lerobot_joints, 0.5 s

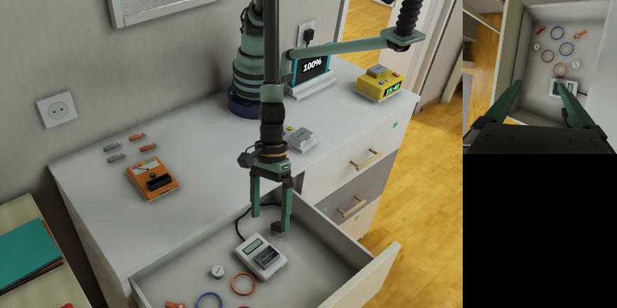R joints -63 37 105 12 -130, 239 462 853, 20 38 -90, 25 -91 -33, 79. Camera 580 908 1535, -36 -66 -66, -88 48 0
{"j1.pos": -62.6, "j2.pos": 37.2, "j3.pos": 104.8, "j4.pos": 12.4, "j5.pos": -129.9, "grip.pos": 98}

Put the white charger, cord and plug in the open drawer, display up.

{"j1.pos": -62.6, "j2.pos": 33.9, "j3.pos": 107.6, "j4.pos": 8.9, "j5.pos": -129.9, "grip.pos": 98}
